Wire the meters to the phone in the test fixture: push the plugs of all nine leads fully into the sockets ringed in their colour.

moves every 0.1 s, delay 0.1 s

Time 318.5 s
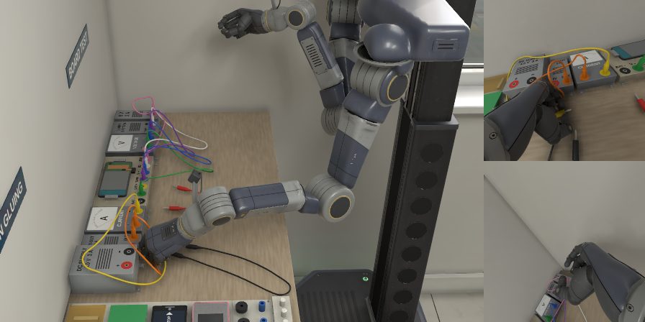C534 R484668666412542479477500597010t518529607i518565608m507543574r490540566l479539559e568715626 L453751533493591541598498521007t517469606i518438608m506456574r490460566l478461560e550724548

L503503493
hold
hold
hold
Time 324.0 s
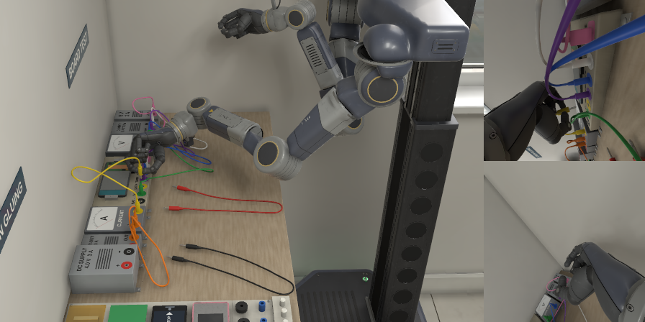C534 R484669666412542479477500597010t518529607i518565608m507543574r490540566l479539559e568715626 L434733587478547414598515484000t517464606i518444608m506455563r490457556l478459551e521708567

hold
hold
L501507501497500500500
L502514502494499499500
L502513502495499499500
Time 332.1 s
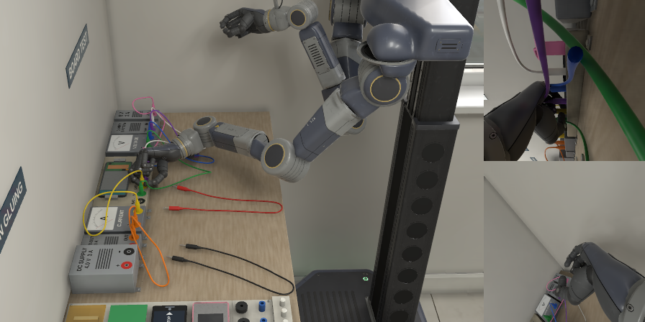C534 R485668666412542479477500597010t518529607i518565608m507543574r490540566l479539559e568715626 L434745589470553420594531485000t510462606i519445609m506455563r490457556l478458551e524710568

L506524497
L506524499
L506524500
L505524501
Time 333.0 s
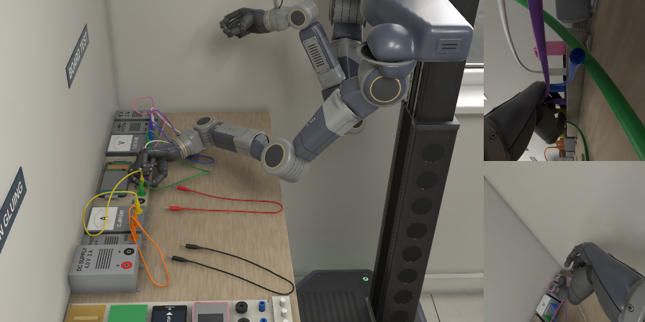C534 R485668666412542479477500597010t518529607i518565608m507543574r490540566l479539559e568715626 L434745589470553420594531486000t510462606i519445609m506455563r490457556l478458551e524710568

L503515499
L502507499
L502505499
hold
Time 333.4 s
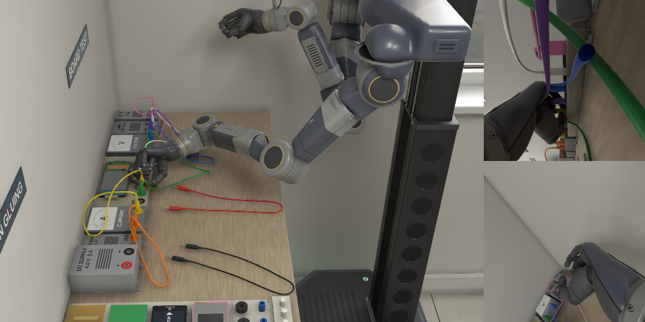C534 R484669666412542479477500597010t518529607i518565608m507543574r490540566l479539559e568715626 L434744589471553420595529485000t511462606i519445609m506455563r490457556l478458551e524711567

L502506500
hold
L502506500
L502504500t508482489i503516488m500500502r500501502l501501502
L502501500t507496497i501502496m500501507r500501503l500501503
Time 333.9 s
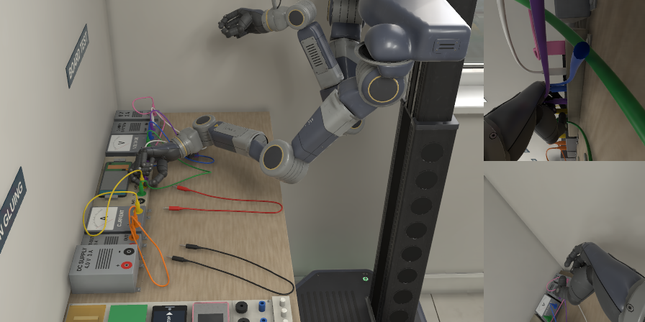C534 R484668666412542479477500597010t518529607i518565608m507543574r490540566l479539559e568714626 L434744589471552420595529485000t511462606i519445609m506455563r490457556l478458551e524711567

L502501500t505507500i498492499m500501507r500502508l501503507
L502501501t505509501i498490499m500500506r500502507l500502504
L504498506t505509501i498490500m500500505r500501505l500500502
L506493512t503505500i500496500m500500502l501500502
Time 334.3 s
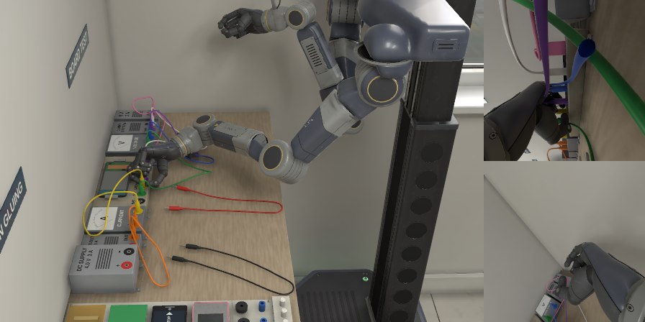C534 R484668666412542479477500597010t518529607i518565608m507543574r490540566l479539559e568714626 L434744589471551419595528484006t516468606i518438607m506456570r490459563l478461557e524711567

L506485514m500500502r500500502l501500502
L505479512t499499499i500501500
L504481509m500500501l500500501
L503488505t499498500
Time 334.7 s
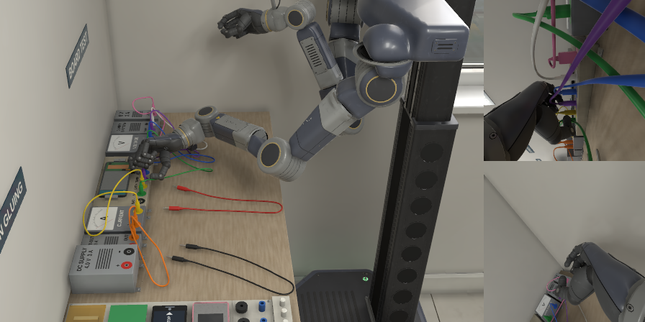C534 R484668666412542479477500597010t518529607i518565608m507543574r490540566l479539559e568714626 L436738593472551418595527484013t519473606i518434607m506456574r490460566l479460559e523710569

L501495502
hold
hold
hold
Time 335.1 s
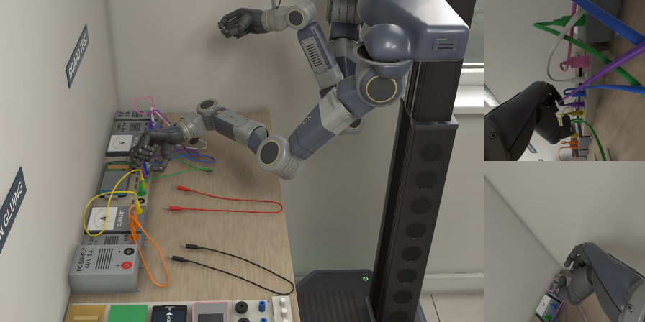C534 R484668666412542479477500597010t518529607i518565608m507543574r490540566l479539559e568714626 L436735595471550418595527484011t518471606i517434607m506456574r490460566l479461559e523709570

hold
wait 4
L506490495503498499500t500498500i500503500
L512480489507495498500t500498499i500503499r500500499
L517471482511492498500t501490496i502509496m500500497r500500497l500500498
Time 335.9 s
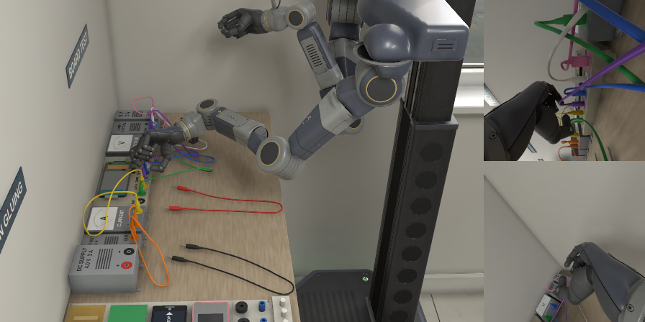C534 R484669667412542479477500597010t518529607i518565608m507543574r490540566l479539559e568714626 L438732594474553419595527487009t518470606i518436607m506456574r490460566l479461559e523710567

L520468477514489498500t500499499i500502499m499500500r500500499l500501500
L519475472517486498500t500493497i501507497m500500498r500500498l500500499e501500487
L517486469519485498500t500503501i500500501m500500501r500500501l500500501
L514493468520485499500t499504502i499497503m500500502r500500502
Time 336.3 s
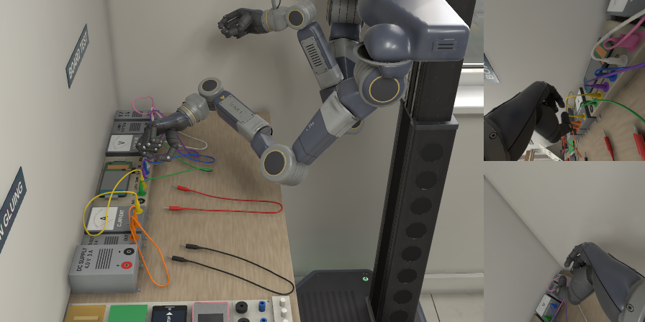C534 R484668666412542479477500597010t518529607i518565608m507543574r490540566l479539559e568714626 L445723585486568428597525506001t518465604i519441605m506457573r490460564l478461559e525711563

L514496468520485500500t500505503i499495503m500500502
L515497468520484502500
L516498467520484504500
L516499467520485505500
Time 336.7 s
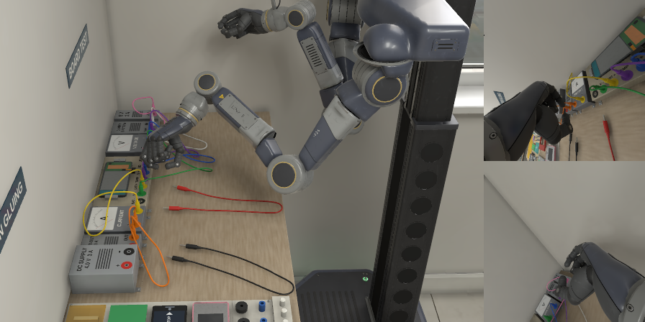C534 R484669666412542479477500597010t518529607i518565608m507543574r490540566l479539559e568715626 L451721572500587451592519534006t518468606i518438608m506457574r490460566l478461559e529714558

L515498467519485506500
L516498467518485507500
L517499468518485509500
L517500468517484510500
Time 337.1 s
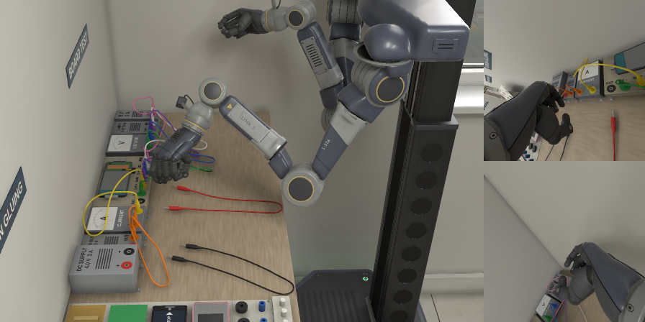C534 R484668666412542479477500597010t518529607i518565608m507543574r490540566l479539559e568715626 L458721558500598479580513559006t518468607i518438608m506457574r490460566l478461559e537719554

L517500468517484511500
L517500468516485513500
L518501468515485514500
L519505468514485514500
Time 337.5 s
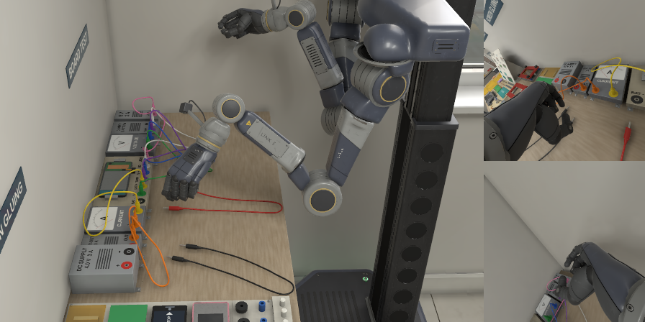C534 R484668666412542479477500597010t518529607i518565608m507543574r490540566l479539559e568715626 L465722543482598507560506580006t518468607i518438608m506457574r490460566l478461559e551725554

L519511468512485515500
L519520468511486515500
L519528470509488514500
L516527475507490511500
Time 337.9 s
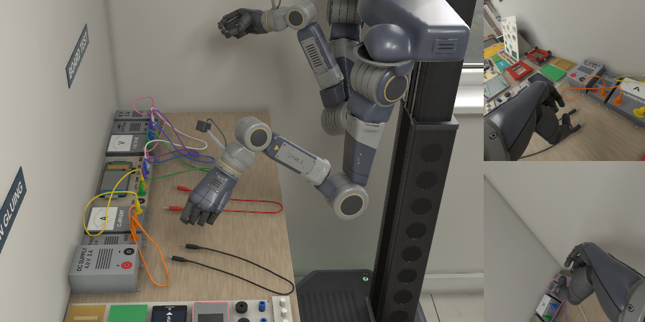C534 R484668666412542479477500597010t518529607i518565608m507543574r490540566l479539559e568714626 L471726531461590517542501591006t518468607i518438608m506457574r490460566l478461559e563729559

L512522481505492509500
L507515488502495506500
L505509494501497503500
L503504498
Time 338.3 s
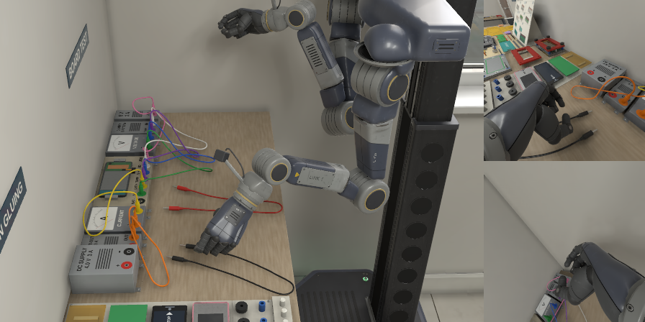C534 R484668666412542479477500597010t518529607i518565608m507543574r490540566l479539559e568714626 L476737521447582519531498595006t518468607i518438608m506457574r490460566l478461559e576730567

hold
hold
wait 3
L500499501
hold
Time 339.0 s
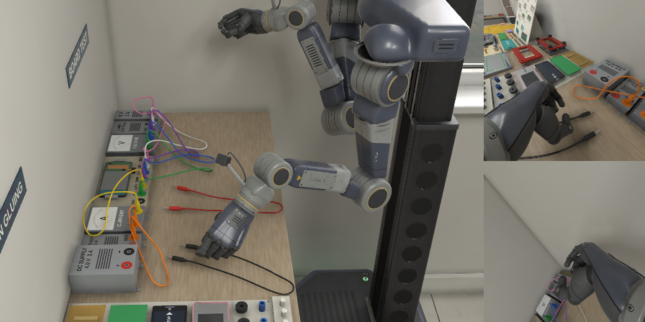C534 R484668666412542479477500597010t518529607i518565608m507543574r490540566l479539559e568715626 L476737521446582519530498595006t518469607i518438608m506457574r490460566l478461559e576730567

hold
L501499501
hold
L499500501
L492505504499499498500
L482511507498499494500
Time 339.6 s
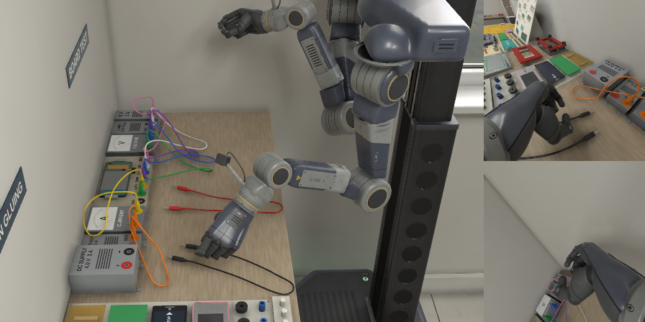C534 R484668666412542479477500597010t518529607i518565608m507543574r490540566l479539559e568715626 L476737521446582519530498595006t518468607i518438608m506457574r490460566l478461559e576730567

L472518509497499490500
L468523510497499489500
L478522507497499492500
L491519504
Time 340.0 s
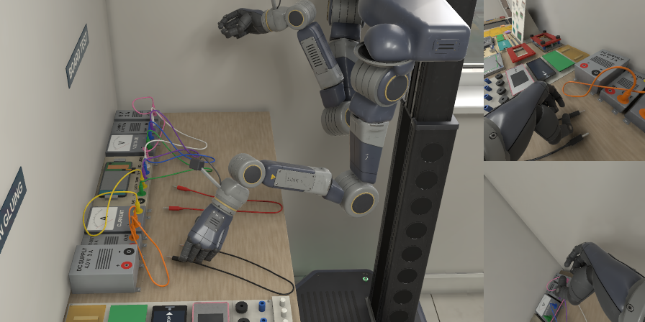C534 R484669666412542479477500597010t518529607i518565608m507543574r490540566l479539559e568715626 L463747525458590515528498596006t518469607i518438608m506457574r490460566l478461559e564729560

L498513502
L501508501500500500500
L501504501
hold
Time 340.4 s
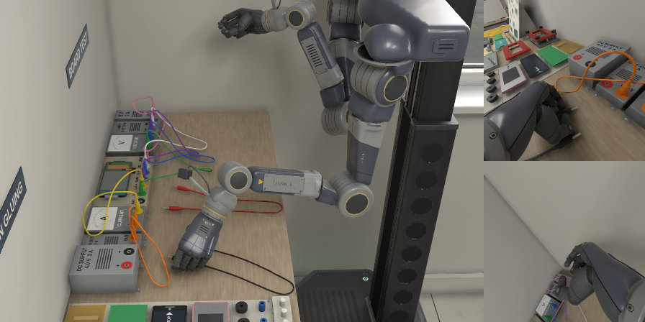C534 R484668666412542479477500597010t518529607i518565608m507543574r490540566l479539559e568715626 L462752525459590514528498596006t518469607i518438608m506457574r490460566l478461559e565729560

hold
hold
Lt499496500i500504501
Lt499495500
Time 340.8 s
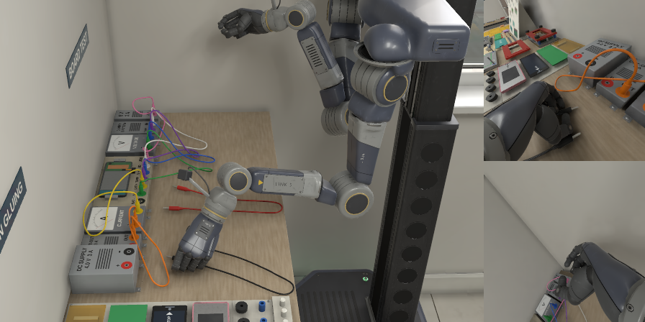C534 R484668666412542479477500597010t518529607i518565608m507543574r490540566l479539559e568715626 L462752525459590513528498596006t518468607i518438607m506457574r490460566l478461559e565729560

Li501505500
Li501505500
Lt501500498i501503498r500500499
Lt501495496i501507496m500500497r500500497l501500498
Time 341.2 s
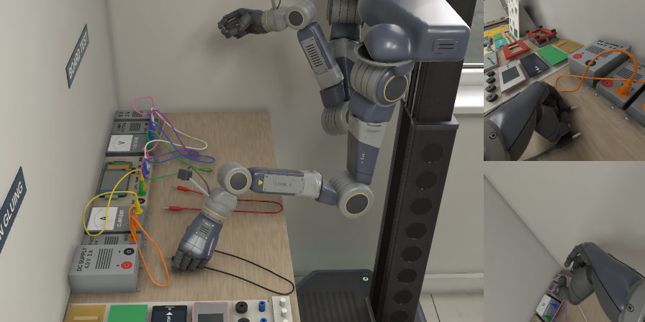C534 R484668666412542479477500597010t518529607i518565608m507543574r490540566l479539559e568715626 L462752525459590513528498596000t517465607i519442609m506457574r490460566l478461559e565729560

Lt502489493i502511493
Lt501492496i501507496m500500497r500500497l501499497
Lt501496498i500503498m500500497r500500497
L501495500m500500497r500500497l500500498
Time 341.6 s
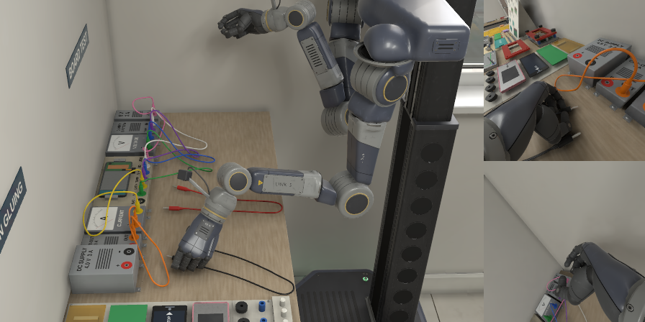C534 R484669666412542479477500597010t518529607i518565608m507543574r490540566l479539559e568715626 L462753525460590514528498596000t518464605i519444607m506457571r490460563l479461557e565729560

L501491500m500500497r500500497l500500498
L501489500t500495498i501505498m500500497r500500497l500500498
L501489501
L501490501m500500497r500499497l500499498
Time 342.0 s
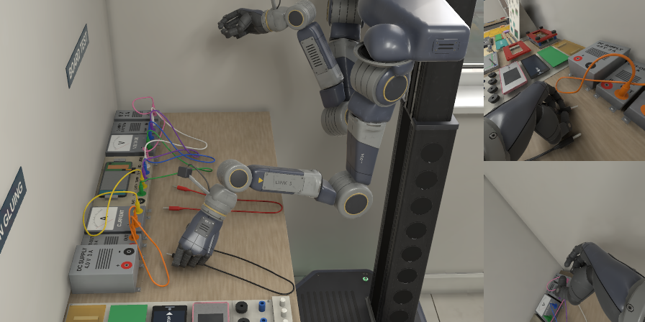C534 R484668666412542479477500597010t518529607i518565608m507543574r490540566l479539559e568715626 L462750525460590514528498596000t518465605i519443607m506456567r490460560l479460554e564729560

L501492501e498500495
hold
L501498500t501494498i501506498m500499498r499499499l500499498
hold
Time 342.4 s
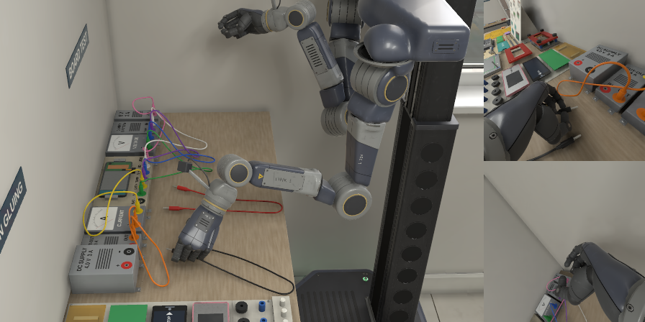C534 R484669666412542479477500597010t518529607i518565608m507543574r490540566l479539559e568715626 L462747525459590513528498596000t517465605i519443607m506456564r491459557l479459552e563729559

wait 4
L501500500
hold
hold
hold
L499488501499504497500
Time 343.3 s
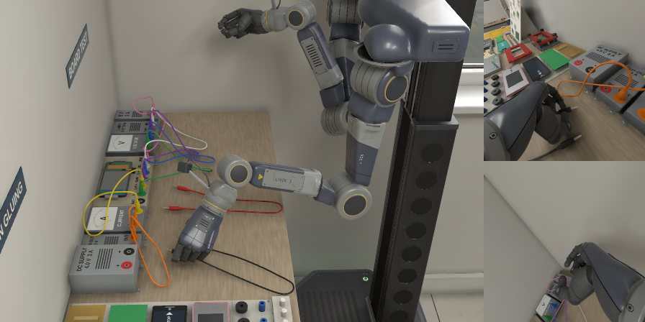C534 R484668666412542479477500597010t518529607i518565608m507543574r490540566l479539559e568714626 L462747525459590514528498596000t517465606i519444608m506455563r490458556l478458551e563729559

L497475500497508494500
L494464498495512491500
L492460499493516488500
L490465499490519486500
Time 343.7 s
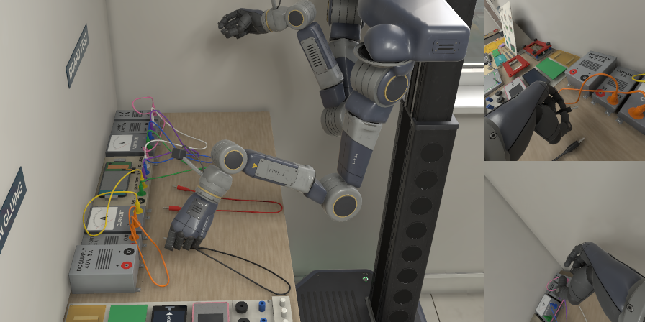C534 R484668666412542479477500597010t518529607i518565608m507543574r490540566l479539559e568715626 L460734524474596513544500590000t517465606i519444608m506455563r490458556l478458551e552726552

L489475499489520486500
L489482499488520487500
L489486499488520488500
L490489499487519488500
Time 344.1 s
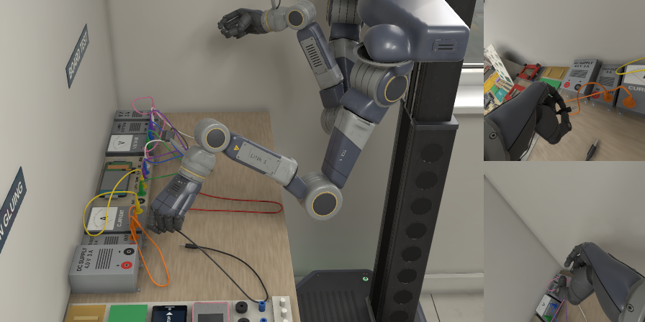C534 R484669666412542479477500597010t518529607i518565608m507543574r490540566l479539559e568715626 L456726523494600502566503575000t517465606i519444608m506455563r490458556l478458551e543720547

L490490499487519489500
L489492500487520490500
L490493500486520491500e491489488
L491493500484520492500i501506496r500499499
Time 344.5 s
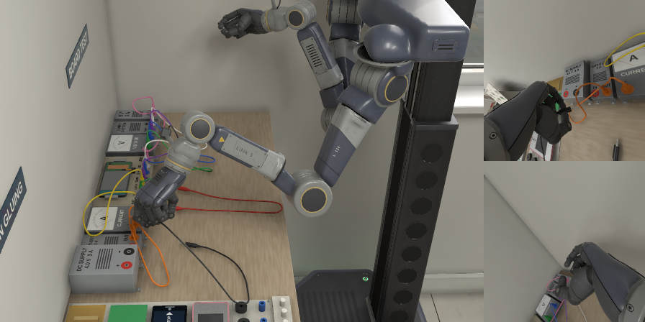C534 R484668666412542479477500597010t518529607i518565608m507543574r490540566l479539559e568715626 L451722522509597478588503548000t517465606i519444608m506455563r490458556l478458551e536714541

L491493500484520494500i501506497
L491493501484520496500
L492494501483520497500i501506497
L493495500483520499500t501492497i501507496
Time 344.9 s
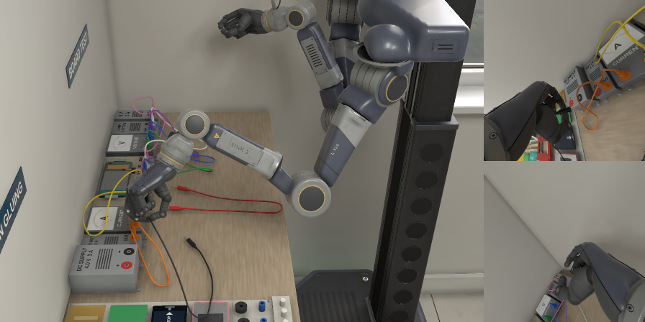C534 R484668666412542479477500597010t518529607i518565608m507543574r490540566l479539559e568715626 L447719520505588452598504518000t517465606i519444608m506455563r490457556l478458550e536713538

L493495499483519501500t501494497i501506496
L493496499483519503500t502492496i502507496
L493497499483520504500t501494497i501506497
L493499498483520504500t501492496i501507496
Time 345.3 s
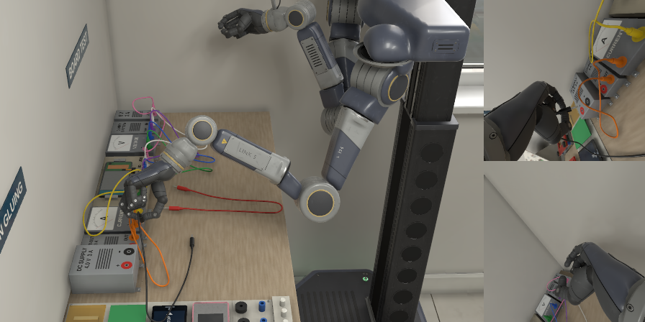C534 R484668666412542479477500597010t518529607i518565608m507543574r490540566l479539559e568715626 L443718519489575434599507491000t518464606i519444608m506455563r490457556l478458550e541715537

L493501498483520504500t501491495i501509495
L492506497483520505500t502489495i502510495
L492511496484519506500t502488494i503511494
L493513495487516506500t502487493i503512493e521505496
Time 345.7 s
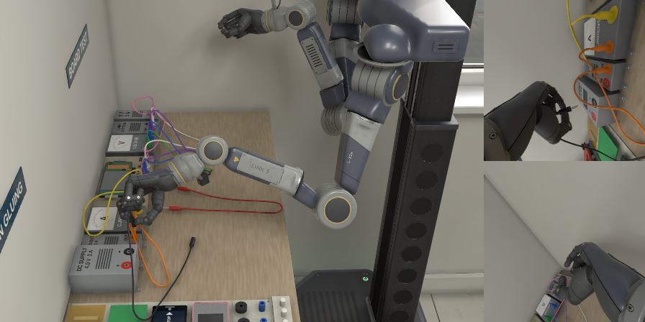C534 R484668666412542479477500597010t518529607i518565608m507543574r490540566l479539559e568714626 L438719517463555425591508460000t518464606i519444608m506455563r490457556l478458550e550719536

L494511496491512506500t502489494i499511493
L497507498495508504500t502493496i496507495
L499503500497504502500t501495498i501505497
Lm500499500
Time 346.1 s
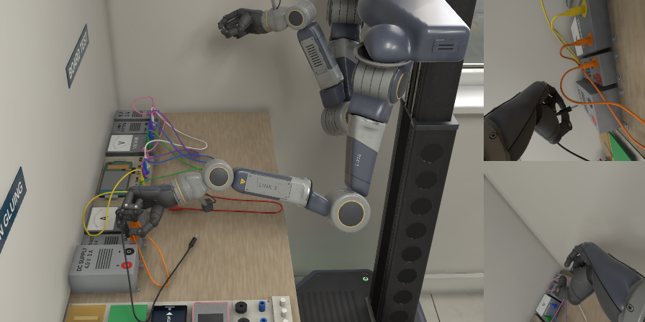C534 R484668666412542479477500597010t518529607i518565608m507543574r490540566l479539559e568714626 L435723515448543426583508445000t518464606i518444608m506455563r490457556l478458550e558721535

hold
L501499501
hold
L501500501
L501507502495500498500
L500513502491500496500
